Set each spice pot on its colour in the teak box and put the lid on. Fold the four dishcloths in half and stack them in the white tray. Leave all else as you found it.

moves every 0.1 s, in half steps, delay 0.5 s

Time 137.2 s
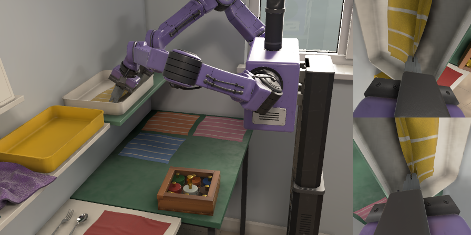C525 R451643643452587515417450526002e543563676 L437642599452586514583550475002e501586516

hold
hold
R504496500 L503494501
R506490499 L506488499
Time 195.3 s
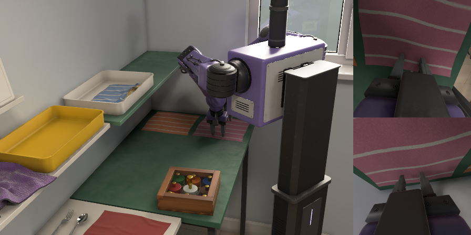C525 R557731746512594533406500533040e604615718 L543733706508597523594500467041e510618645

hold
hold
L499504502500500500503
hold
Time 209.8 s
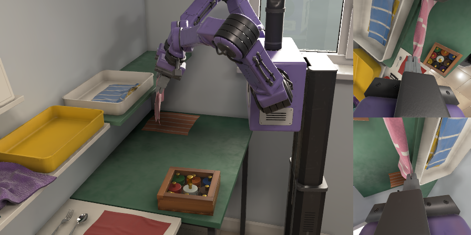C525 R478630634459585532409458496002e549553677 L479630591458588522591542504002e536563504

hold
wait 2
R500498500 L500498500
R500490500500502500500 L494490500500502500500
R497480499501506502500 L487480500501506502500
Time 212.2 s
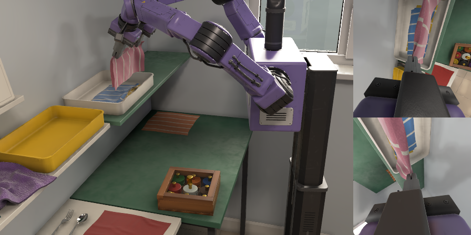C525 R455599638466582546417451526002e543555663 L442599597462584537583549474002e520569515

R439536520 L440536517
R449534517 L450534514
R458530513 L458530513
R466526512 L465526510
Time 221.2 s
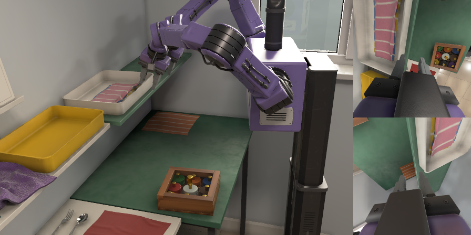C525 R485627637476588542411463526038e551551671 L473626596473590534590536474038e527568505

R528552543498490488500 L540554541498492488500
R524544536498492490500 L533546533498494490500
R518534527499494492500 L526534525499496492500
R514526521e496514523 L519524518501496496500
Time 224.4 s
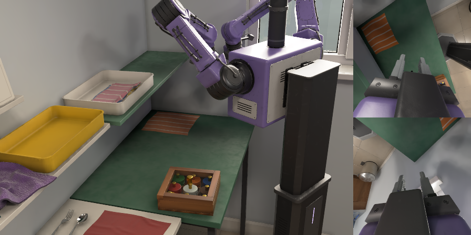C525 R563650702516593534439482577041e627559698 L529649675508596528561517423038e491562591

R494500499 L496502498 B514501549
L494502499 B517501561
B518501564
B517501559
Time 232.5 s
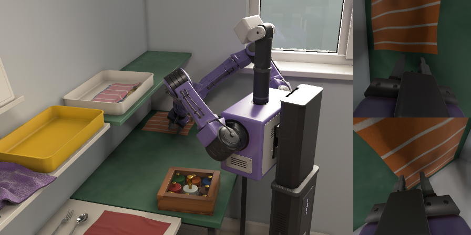C525 R506727747478585548419457539041e589635727 L488727708478585548581543461038e496631614

R464504556496488483500 L480506546496488483500
R465504554496488483500 L480504546494488482500
R466504547494490482500 L478506539495490481500
R468506538493492481500 L480506533494492479500
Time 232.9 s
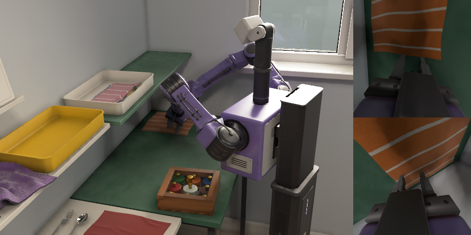C525 R504727752480587545415462537041e587638728 L486727712480587545585538463038e493636616

R473506527494494479500 L481506523494494479500
R479506516494496479500 L481506513492496478500
R482504509495498478500 L484506507494498479500
R486504504494500479500 L485506503494500479500
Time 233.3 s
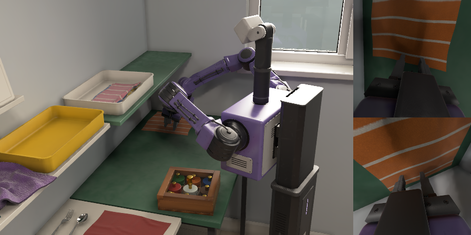C525 R498728761486590541410472532041e581644728 L483728720486590541590529468038e491646620

R486504501494500482500 L487506503494500482500
R489504501496500486500 L489506501496500483500
R492504501497500487500 L492504501497500487500
R494502501 L494502501499500492500
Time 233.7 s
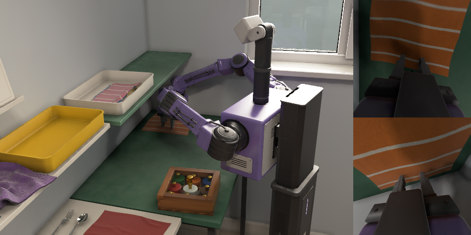C525 R492729767497593536405486529041e572650726 L479729725497593536595514471038e491657624

R497500500499500494500 L496502499499500494500
hold
R500500500 L500500500
hold
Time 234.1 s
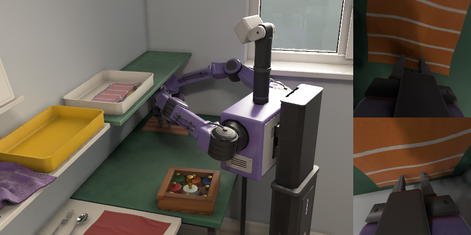C525 R490730767507594533404497529041e563655723 L477730726507594533595503470038e492664626

hold
hold
R500502500 L500502500
R500508503 L502508501
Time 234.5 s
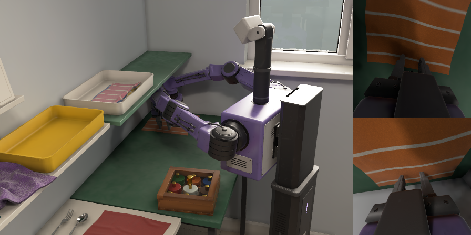C525 R490730767510594533404500529041e560658721 L477731725511594533595500470038e493667627

R502514504 L503514503499500502500
R502516504 L505518504
R502516504 L503516503
L502514501
R500504500 L500510503
R500502500500500500497 L500510503500500500503
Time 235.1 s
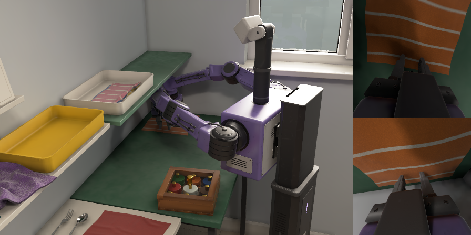C525 R490731767510594533404500529041e560658721 L477731726511594533595500470038e493668628

R499504502 L500508503
hold
R499506502 L502506501500500500497
R500506503
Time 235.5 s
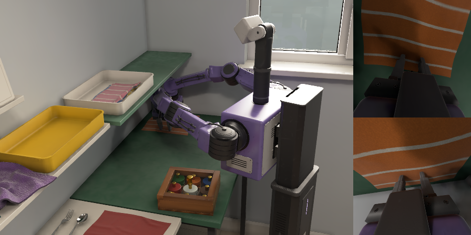C525 R490733768510594533404500529041e560659721 L477733726510594532595500470038e495669629

hold
hold
L500508503
hold
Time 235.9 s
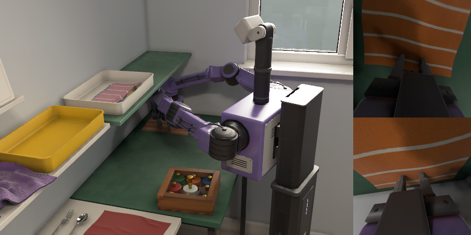C525 R490733768510594533404500529038e560659721 L477733726510594532596500470041e495670629

L499508502500500500503
hold
L502508501500500500497
hold
hold
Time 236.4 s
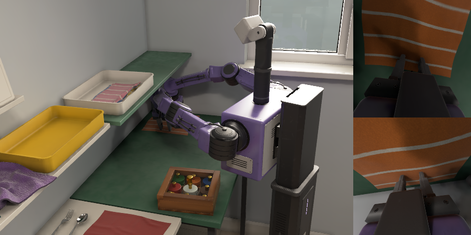C525 R490733768510594533404500529038e560659721 L477733726510594533596500470038e495670629

hold
hold
hold
R500508503 L499508502500500500503
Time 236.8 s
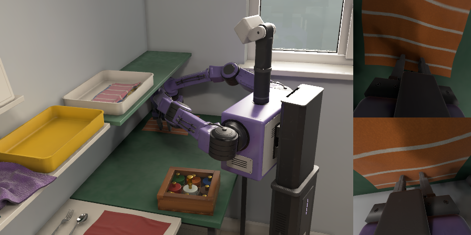C525 R490733768510594533404500529038e560659721 L477733726510594533596500470038e495670629

hold
R499508504498502499500 L499508502498500499500
hold
hold
R500508503500500500503 L500510503
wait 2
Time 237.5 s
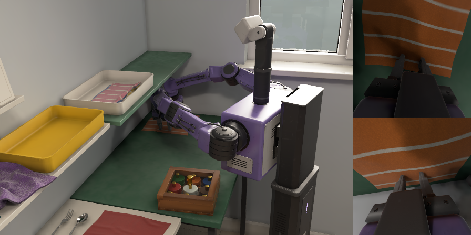C525 R490733768510594533404500529038e560659721 L477733726510594533596500471040e495670629

R499508504501500498497
hold
hold
hold
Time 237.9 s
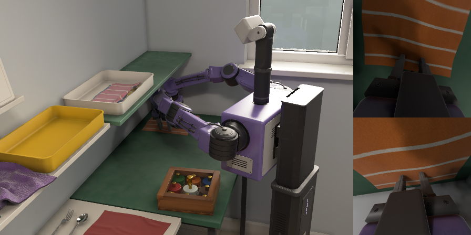C525 R490733768510594532405500530040e559660720 L477733726510594532596500471040e496670629

hold
hold
R500508503500500500503
L500508503
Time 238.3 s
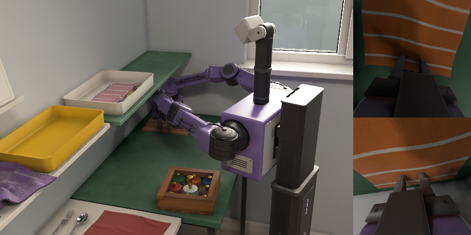C525 R490733768510594533405500530038e559660720 L477733726510594532596500471040e496670629

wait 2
R500508503498500499495 L500510503500500500495
hold
L500508503
R499510502500500500500 L499508502
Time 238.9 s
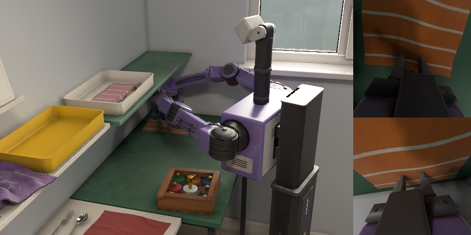C525 R490733768510594533405500530040e560660721 L477733726510594532596500471040e496670629

R499510502500500500495 L499508502500500500495
hold
L499510502
hold
R500508503500500500494 L499510502500500500494
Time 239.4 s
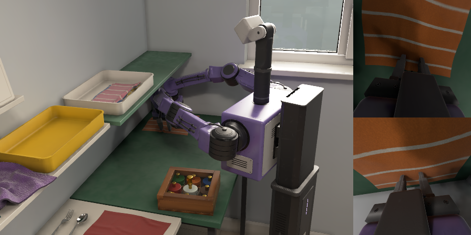C525 R490733768510594533405500530036e559660720 L477733726510594532596500470036e496670629

hold
hold
R497510503
R497510503498500499495 L497508503498500499495
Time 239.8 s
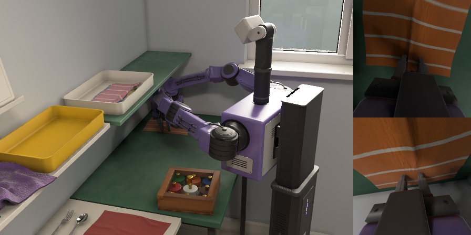C525 R490733768510594533405500530031e560660721 L477733726510594532596500470031e495670629

hold
L497510503
R499508502500500500500
R499508502500500500495 L499510502500500500495
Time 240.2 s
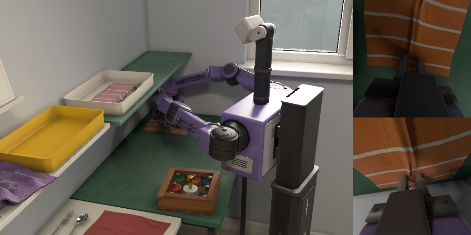C525 R490733768510594533405500530025e560660721 L478733726510594533596500470026e495670629

R499510502
hold
hold
R499508502500500500495 L499510502500500500495
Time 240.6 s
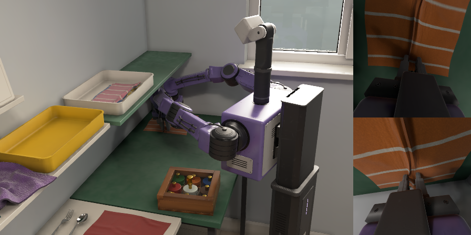C525 R490733768510594532405500530021e559660720 L477733726511594532596499470021e496671629

hold
hold
R499510502
R499510502498500499494 L499510502497500500494
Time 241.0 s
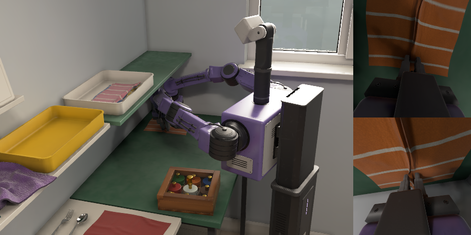C525 R490733768510594533405500530016e559660720 L477733726511594533596499470017e495670629

R499510502498500499494 L499510502497500500494
L499510502499500502495
L499510502500500500500
R499508502
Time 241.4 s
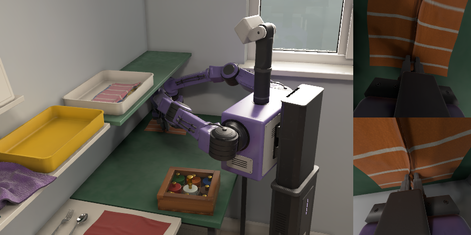C525 R490733768510594533405500530012e560660721 L477733726511594533596499471013e495670629

R499508502500500500490
R499510502
hold
hold
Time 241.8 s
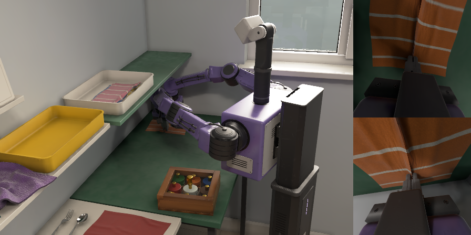C525 R490733768510594533405500530005e559660720 L477733726510594532596500470002e496670629

hold
hold
R499508502
hold
hold
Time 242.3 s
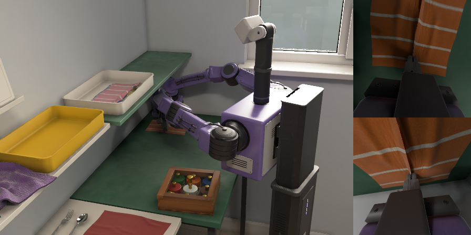C525 R490733768510594533405500530002e559660720 L477733726510594533596500470002e495670629

R502506501500500503500 L500506503500500503500
R503504500502500504500 L502504501501500506500
R506500499501500508500 L506498499502500510500
R510494498503500513500 L510494498503500513500
R515488497504500517500 L514486496504500517500
R518480494506500518500 L518480494507502519500
R523474488506500524500 L522472490509502523500
R528468482507500526500 L526468485509502526500
R539462472508502530500 L535460477510504529500
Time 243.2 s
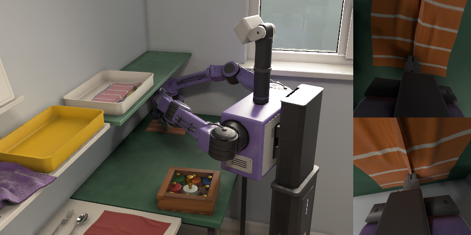C525 R490733768508594534405497530002e561658722 L478733726508594533596502471002e494668628

R548454464508504530500 L541454469508506530500
R553450453510506529500e596440507 L545450459510508529500
R553450443508508525500e590448502 L544450451508508528500
R550454437508510522500 L537454443508508522500
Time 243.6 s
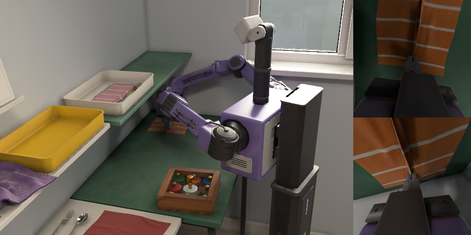C525 R493730767498593537405487530002e570650725 L480731725498593536595514470002e492658625

R545456433506510518500 L530456439506510518500
R539458428505512512500 L523458435504512511500e519428446
R533460423503512505500 L516460430502514507500e504440439
R528462419503514503500 L511462428502514504500e494448432
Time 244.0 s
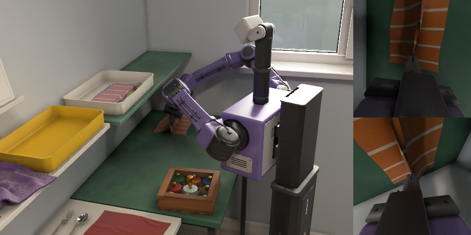C525 R500723762483589542410468530002e585639728 L486723721483589542590532469002e495641621

R525464417502514501500 L508464425500514503500e489454429
R525464414500514500500 L506464427500514503500e485460425
R525464417500514500500 L508464425499514502500e482466422
R524462416500514500500 L506464427500514500500
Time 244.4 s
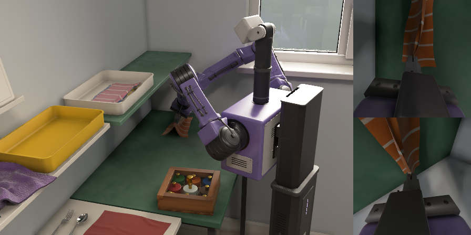C525 R508715751474585546416456533002e597631726 L492715711475585547584543466002e502625613

R524462416500514500500 L506464427500514500500
R524464416501514498500 L505464426500514500500
R524464416500514500500e497460448 L505464426499514502500
R524464416500514500500e497468453 L505464426499514502500
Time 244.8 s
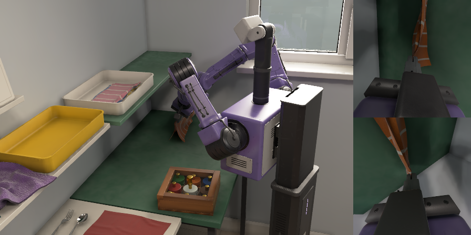C525 R513709737476584549420454539002e599623720 L493709699477584550580545460002e501617601

R522464417500514500500e500480472 L506464427499512502500
R522468424500514500500e497490485 L505468434500512500500
R520472433500512500500e495496493 L505472441500510500500
R515478448e494498495 L502478454500510500500
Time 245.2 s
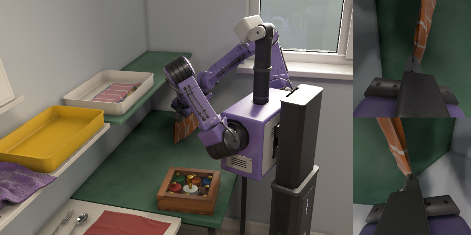C525 R516703725479583551423454545002e599615712 L494704688481583552576546455002e498612587

R511484462498506499500e495498496 L501484467
R506492477e494500498 L501490480
Re496502499
hold
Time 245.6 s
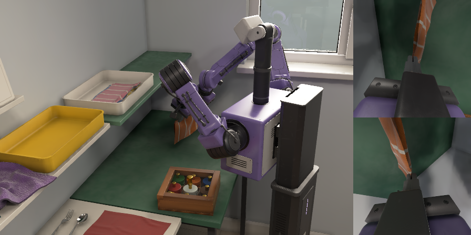C525 R520697711483583553427453551002e599611706 L495697675484583553572546449002e495611572

hold
hold
hold
hold
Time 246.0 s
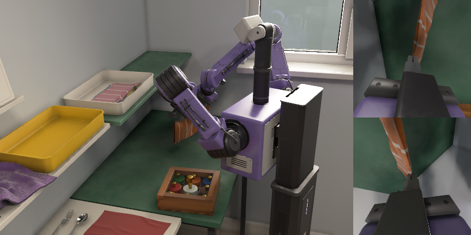C525 R523693701486583554430454554002e598611705 L496694667487583554570546445002e493613562

hold
hold
hold
hold
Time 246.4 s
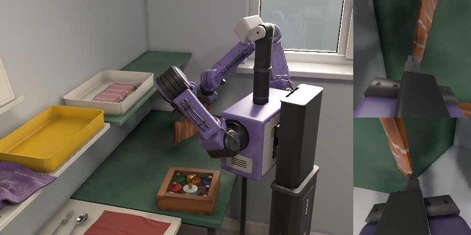C525 R523694701487583553430454555002e598611705 L496693667487583554570546445002e493613562

hold
hold
R500498500
R500494500 L500494500
R500484500e498484499 L500486500e497486500
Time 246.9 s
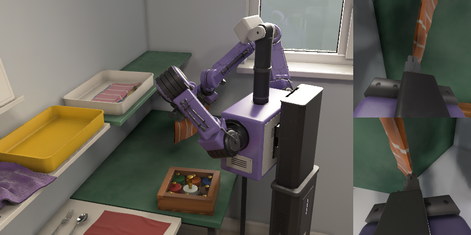C525 R523693701487583553430454555002e598611705 L496693667487583554570546445002e492613562

R500472500e497472500 L500472500e499472502
R500458500e497456500 L500460500e499456502
R500450500e498450499 L500450500e500450500
R500438500e504446498 L500438500e501448496
R500436500e504446498 L500436500e501448496
R500440500e503446500 L500440500e500448497
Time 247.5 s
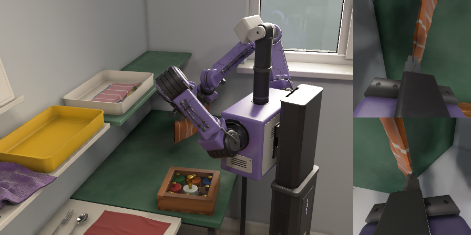C525 R523693701487584553430454555002e598610705 L496693667487583554570546445002e492613562

R500442500e501446498 L500442500e500446497
R500448500e498446499 L500448500e500446500
R500448500e498446499 L500446500e500446500
R501446498e498446499 L500446500e500446500
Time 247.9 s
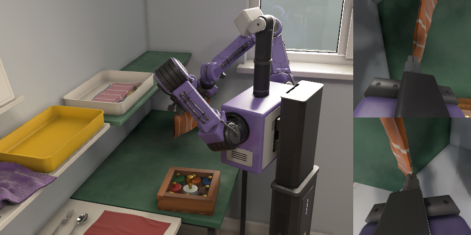C525 R523685701487583553430454555002e599602705 L496685667487583554570546445002e492605562

R501448498e497446500 L500448500e500446500
R500446500e500446500 L500446500e500446500
R502446501e500446500 L500446500e500446500
R502444501e500446500 L500444500e500446500
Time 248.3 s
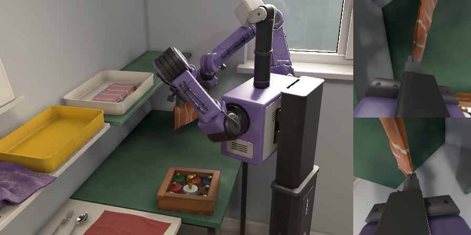C525 R523674701487583553430454555002e599593705 L496674667487583554570546445002e492596561

R500444500e500446500 L500444500e500446500
R500446500e498446499 L500446500e500446500
R500448500e498446499 L500448500e500446500
R500446500e498446499 L500448500e500446500
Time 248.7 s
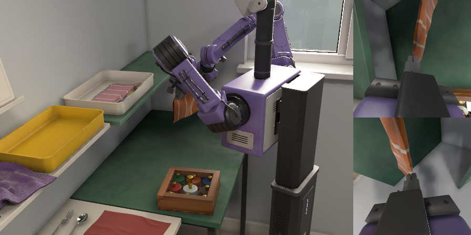C525 R523665701487583553430454555002e599584705 L496665667487583554570546445002e492587561

R500446500e497446500 L500448500e500446500
R500446500e497446500 L501448498e500446500
R500446500e497446500 L501446498e500446500
R500450500e497446500 L500448500e502446501
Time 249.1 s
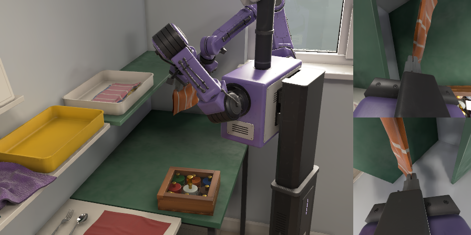C525 R523656701487583553430454555002e599575705 L496656667487583554570546445002e492578561

R500456500e493448502 L500456500e501446506
R500468500e493458502 L500468500e501454506
R500482500e494474501 L500482500e501472506
Re497490500
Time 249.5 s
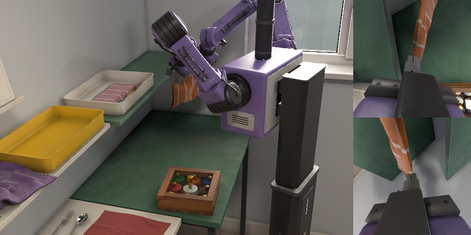C525 R523647701487583553430454555002e599566705 L496647667487583554570546445002e492568561

hold
hold
hold
B500500502
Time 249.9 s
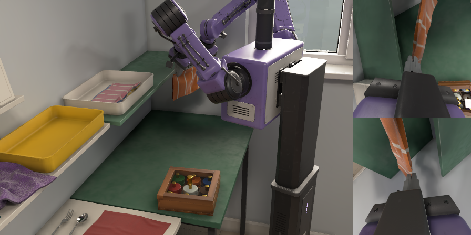C525 R523640701487583553430454555002e598557705 L496640667487583554570546445002e492559562

B500500510
B500500524
B500500540
R498498496 B500500554
B500500565
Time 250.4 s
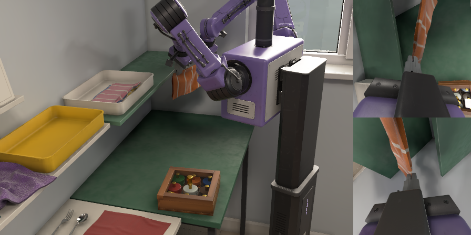C525 R523639701487583553430454555002e598556705 L496639667487583554570546445002e492558562

R499498496 L499498496 B500500572
B500500575
B500500575
R500500500 L502500499 B500500572
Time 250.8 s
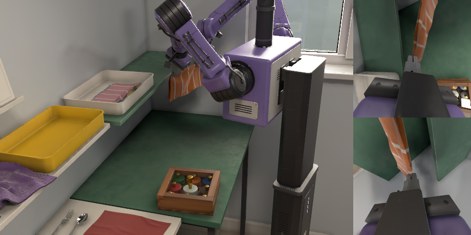C525 R516639696482584552426454549002e592556706 L492639660483583552574546451002e495558556

B500500566
B500500556
B500500543
B500500528
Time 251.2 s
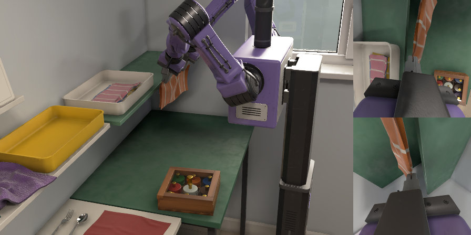C525 R499638679472584547417454533002e572556705 L482638639472583548582546467002e507558539

R502498504 L500498504 B500500513
R502498506 L500498506
hold
hold
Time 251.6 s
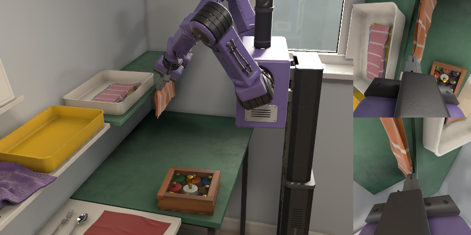C525 R488639664465583542413454518002e554556701 L479639621465583543587546481002e522558525

L500500500
hold
hold
hold
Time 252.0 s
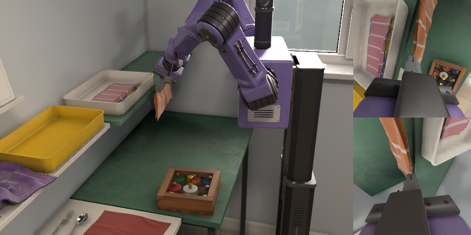C525 R485638659462583540412454514002e549556699 L478638616462583541587546486002e526558522

hold
hold
hold
R498490494e498502501 L496490495
